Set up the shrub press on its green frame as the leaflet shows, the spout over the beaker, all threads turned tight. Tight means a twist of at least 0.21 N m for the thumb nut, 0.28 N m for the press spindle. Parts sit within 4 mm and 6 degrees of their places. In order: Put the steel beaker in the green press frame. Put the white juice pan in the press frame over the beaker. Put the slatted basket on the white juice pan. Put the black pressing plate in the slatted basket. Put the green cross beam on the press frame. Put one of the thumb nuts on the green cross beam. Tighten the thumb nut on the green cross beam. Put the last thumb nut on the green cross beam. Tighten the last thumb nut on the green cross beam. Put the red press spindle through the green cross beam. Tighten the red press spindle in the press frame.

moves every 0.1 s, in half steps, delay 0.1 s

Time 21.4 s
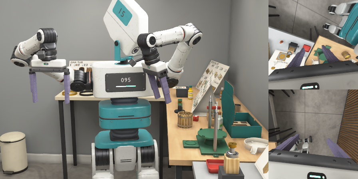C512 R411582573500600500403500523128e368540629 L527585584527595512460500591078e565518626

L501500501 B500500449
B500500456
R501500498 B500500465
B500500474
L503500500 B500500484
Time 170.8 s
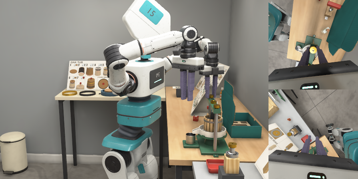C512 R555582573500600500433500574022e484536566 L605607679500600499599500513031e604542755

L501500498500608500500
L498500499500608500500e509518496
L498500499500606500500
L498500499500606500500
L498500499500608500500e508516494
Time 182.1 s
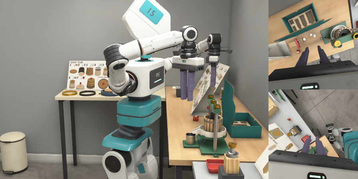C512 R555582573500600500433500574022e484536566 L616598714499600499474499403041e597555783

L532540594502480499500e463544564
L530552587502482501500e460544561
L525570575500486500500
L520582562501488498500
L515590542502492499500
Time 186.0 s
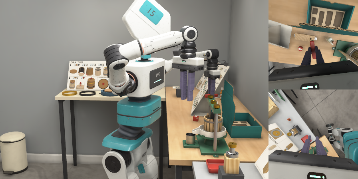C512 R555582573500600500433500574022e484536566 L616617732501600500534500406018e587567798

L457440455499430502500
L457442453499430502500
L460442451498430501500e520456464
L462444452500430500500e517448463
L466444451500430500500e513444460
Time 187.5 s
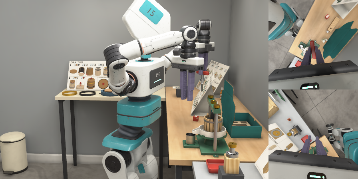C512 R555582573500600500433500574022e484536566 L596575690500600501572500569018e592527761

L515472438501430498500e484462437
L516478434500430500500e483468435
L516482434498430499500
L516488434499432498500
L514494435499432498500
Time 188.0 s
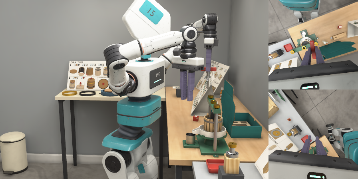C512 R555582573500600500433500574022e484536566 L600569673500600500514500599018e588519742

L510504436500430500500
L509512438500430500500
L507524446499434498500
L504534457499440498500
L503536476500454500500
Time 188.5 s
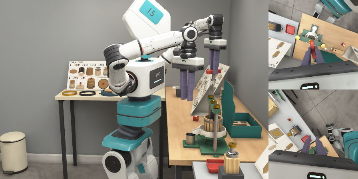C512 R555582573500600500433500574022e484536566 L603572656500600500452500588018e584518727

L501532488500468500500e496498493
L499520496498484499500e496496501
hold
hold
L502498501500500500500
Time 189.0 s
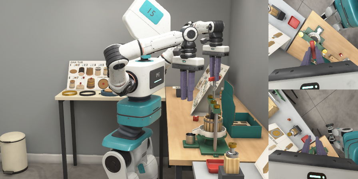C512 R555582573500600500433500574022e484536566 L603578654500600500435500576018e584518726

hold
L500502500
L498508499
L499518502
L499526502
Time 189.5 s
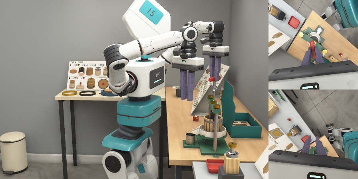C512 R555582573500600500433500574022e484536566 L603579654501600500435500576018e584518727

L500530500
L500534500
L500536500
L500534500
L500528500
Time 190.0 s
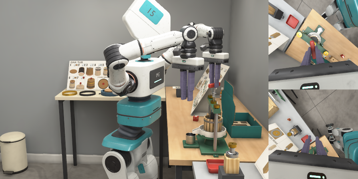C512 R555582573500600500433500574022e484536566 L603589654500600500435500576018e587520727

L500520500
L498510499
L500502500
hold
hold
L500502500500544500500
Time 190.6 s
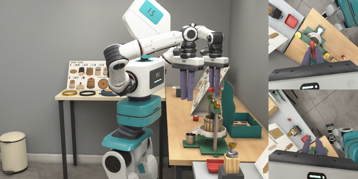C512 R555582573500600500433500574022e484536566 L603592654500600500435500576018e588521727

L500502500500590500500
L499502502500608500500e524524505
L499502502500610500500
L501502502500610500500
L501502502500608500500
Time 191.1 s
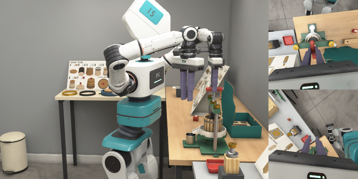C512 R555582573500600500433500574022e484536566 L603592654500600500524500597018e594527729

L502502501500608500500
L502502501500608500500e518522501
L502502501500608500500
L502502501500608500500
L502502501500608500500
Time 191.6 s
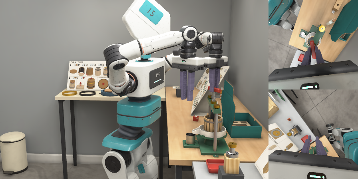C512 R555582573500600500433500574022e484536566 L603592654500600500595500530018e599534729

L502502501500610500500e513520497
L502502501500610500500
L502502501500608500500
L502502501500608500500
L502502501500608500500
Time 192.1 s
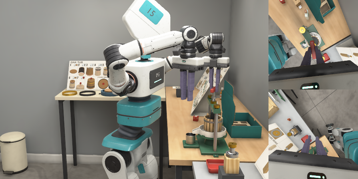C512 R555582573500600500433500574022e484536566 L603592654500600500575500434018e603540728

L502502499500608500500e509518496
L502502499500608500500
L501502498500608500500
L501502498500610500500e500502500
L501502498500610500500
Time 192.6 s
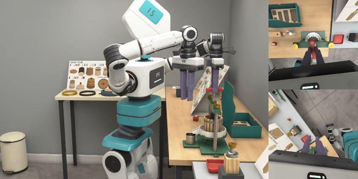C512 R555582573500600500433500574022e484536566 L603593654500600500483500401018e605544727

L500502500500608500500e500502500
L500502500500608500500e498494501
L500502500500602500500
L500502500500564500500
L500502500500522500500
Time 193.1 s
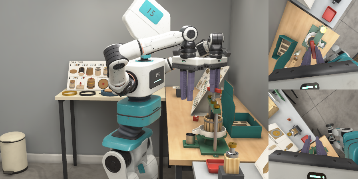C512 R555582573500600500433500574022e484536566 L603593654500600500413500450018e605545726

hold
hold
L500502500500500500540
L500502500500500500540
L500502500500500500540
L500502500500500500540
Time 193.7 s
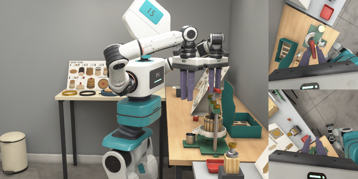C512 R555582573500600500433500574022e484536566 L603593654500600500412500452049e605545726

L500500500500498500540
L500500500500498500530
hold
hold
L500500500500478500500
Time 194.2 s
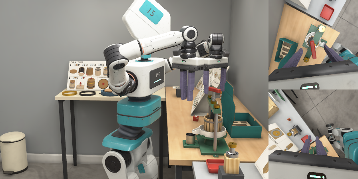C512 R555582573500600500433500574022e484536566 L603593654500600500413500451098e605545726

L500500500500436500500e493482504
L502498501500406500500
L502498501500396500500
L500500500500396500500
L500500500500396500500e488478507
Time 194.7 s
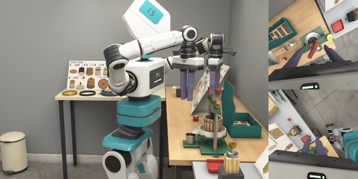C512 R555582573500600500433500574022e484536566 L603593654500600500475500403098e603541727

L500500500500396500500
L499500502500396500500
L499500502500398500500
L499498502498398499500e486474506
L500500500498396499500
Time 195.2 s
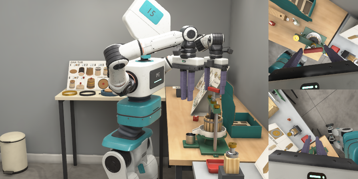C512 R555582573500600500433500574022e484536566 L603593654500600500566500425098e600535729

L498500499500396500500
L498500499500396500500
L500500500500396500500e479472500
L499500502500396500500
L498498499500396500500
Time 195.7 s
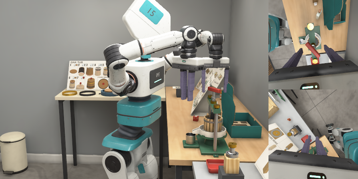C512 R555582573500600500433500574022e484536566 L603593654500600500599500514098e595528729

L498498499500398500500
L500500500500398500500e474474497
L500500500500396500500
L498498499500396500500
L499500498500396500500
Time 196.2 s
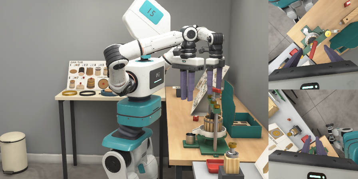C512 R555582573500600500433500574022e484536566 L603593654500600500543500590098e589522728

L500500500501396498500e467474491
L500500500501398498500
L500498500500398500500e485488496
L501500498500420500500
L502500499500462500500
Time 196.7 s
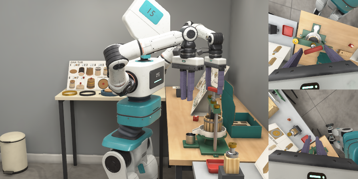C512 R555582573500600500433500574022e484536566 L603593654500600500455500589098e583517726

L500500500
L500500500500500500500
L500500500500500500460
L500500500500500500460
L500500500500500500460
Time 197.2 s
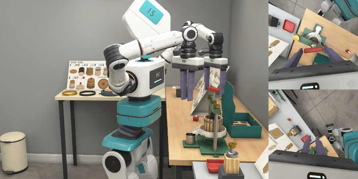C512 R555582573500600500433500574022e484536566 L603593654500600500451500587098e582517726

hold
L500500500500500500460
L500500500500500500490
L500500500500524500490
L500500500500566500490
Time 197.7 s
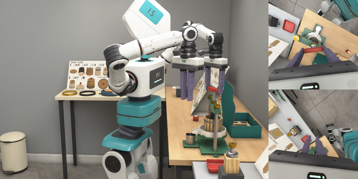C512 R555582573500600500433500574022e484536566 L603593654500600500457500590084e583517726

L500500500500594500500
L500500500500602500500
L499500502500604500500
L499500502500604500500e524522509
L501500502500604500500
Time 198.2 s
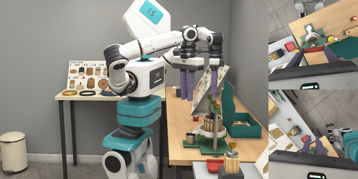C512 R555582573500600500433500574022e484536566 L603593654500600500548500588084e591524728

L502500501500604500500
L502500501500604500500
L502500501500604500500e518522501
L502500501500604500500
L502500501500604500500
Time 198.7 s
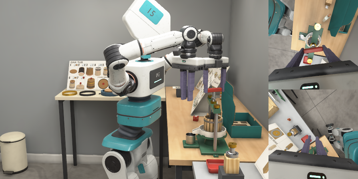C512 R555582573500600500433500574022e484536566 L603593654500600500600500508084e597531729

L502500501500604500500
L502500501500604500500e513520497
L502500501500602500500
L502500501500602500500
L502500501500604500500
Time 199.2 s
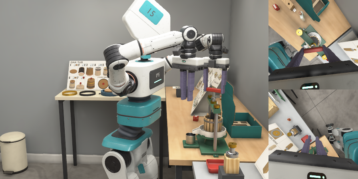C512 R555582573500600500433500574022e484536566 L603593654500600500563500422084e601537729

L502500501500604500500e511518497
L502500499500604500500
L502500499500604500500
L502500499500604500500
L502502499500604500500e506514493
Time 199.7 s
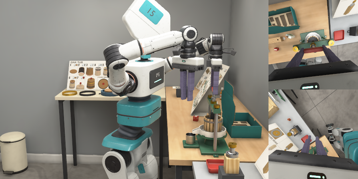C512 R555582573500600500433500574022e484536566 L603593654500600500470500405084e605543727

L501502498500604500500
L501500498500604500500
L501500498500580500500
L500500500500538500500
hold
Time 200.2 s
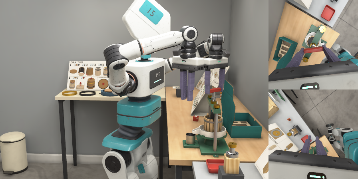C512 R555582573500600500433500574022e484536566 L603594654500600500413500451084e606547726

hold
L502500499500500500515
hold
hold
hold
L498500499500494500500
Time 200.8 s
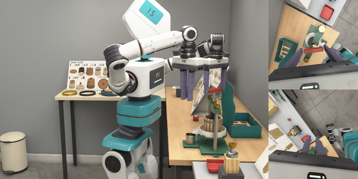C512 R555582573500600500433500574022e484536566 L604594654500600500413500451099e606547726

L498500501500458500500
L499500502500418500500
L502500501500398500500e490478506
L500500500500396500500
L499500502500396500500
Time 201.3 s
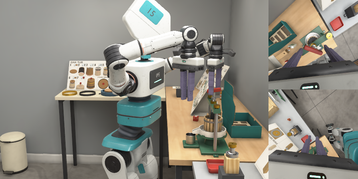C512 R555582573500600500433500574022e484536566 L603594654500600500465500406099e604543727

L500500500500396500500
L500500500500396500500e489476503
L500500500500396500500
L499500502500396500500
L499500502500398500500
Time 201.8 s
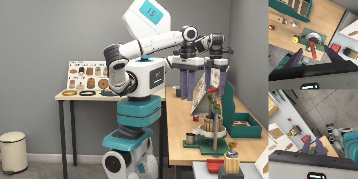C512 R555582573500600500433500574022e484536566 L603594654500600500559500419099e602538728

L499498502500398500500e484474506
L498500499498396499500
L498500499498396499500
L498500499500396500500
L500500500500396500500e480474498
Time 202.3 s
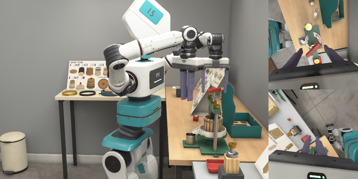C512 R555582573500600500433500574022e484536566 L603594654500600500600500504099e598532729

L500500500500404500500
L500498500500440500500
hold
L500500500
L500502500500500500460
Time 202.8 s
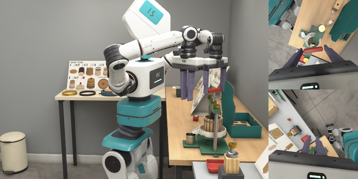C512 R555582573500600500433500574022e484536566 L603594654500600500587500549099e595528729

L500500500500500500460
L500500500500502500460
hold
L500500500500500500500
L501500502500500500460
L501500502500506500490
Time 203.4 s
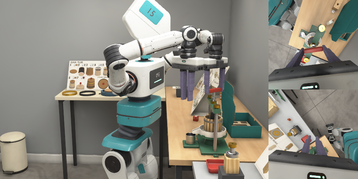C512 R555582573500600500433500574022e484536566 L603594654500600500588500548084e595528729

L502500501500542500490
L502500501500580500490
L502500501500596500500e516520502
L502500501500598500500
L502500501500600500500
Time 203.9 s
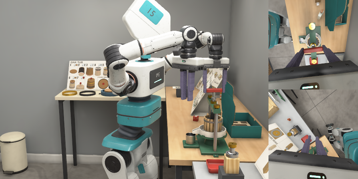C512 R555582573500600500433500574022e484536566 L603594654500600500598500482084e599533729

L502500501500600500500
L502500501500600500500e513518499
L502502501500600500500
L502502501500600500500
L502500501500600500500
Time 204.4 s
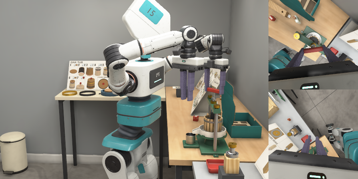C512 R555582573500600500433500574022e484535566 L603594654500600500543500410084e603539728

L502500501500600500500e507516496
L502500499500600500500
L502502499500600500500
L502502499500600500500
L501502498500600500500
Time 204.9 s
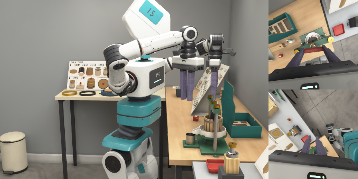C512 R555582573500600500433500574022e484536566 L603594654500600500452500412084e605544727

L501502498500600500500e505512495
L501502498500602500500
L501502498500594500500
L501500498500558500500
L501500498500520500500
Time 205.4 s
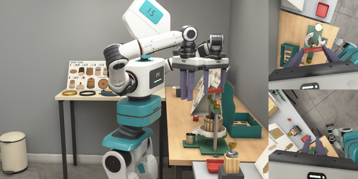C512 R555582573500600500433500574022e484536566 L603594654500600500403500475084e607548726

hold
hold
L501500498500500500515
hold
hold
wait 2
